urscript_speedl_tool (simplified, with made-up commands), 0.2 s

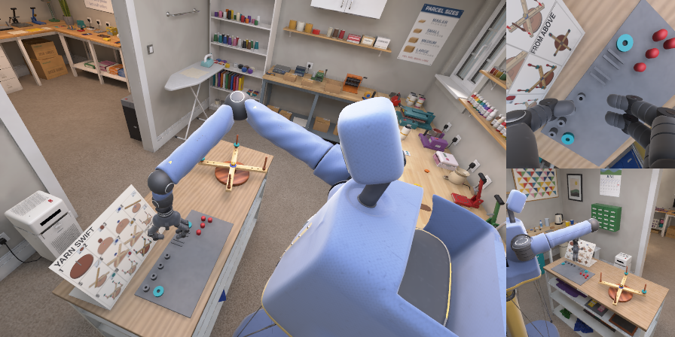R -255 965 593, 0 100 0, 96 -1 29, 48, tips 0 -36 159, 15 34 160, -15 34 160. Base. Camera 1093, 8 65 76, 99 -13 0

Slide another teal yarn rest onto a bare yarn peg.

speedl(in_tool([-0.221, -0.083, 0.046, -0.02, 0.02, -0.36]), a=5)
rq_move(176)
set_thumb([0.000, 0.000, 0.000])
set_index([0.000, 0.000, 0.000])
set_middle([0.000, 0.000, 0.000])
set_base([0.000, 0.000, 0.00])
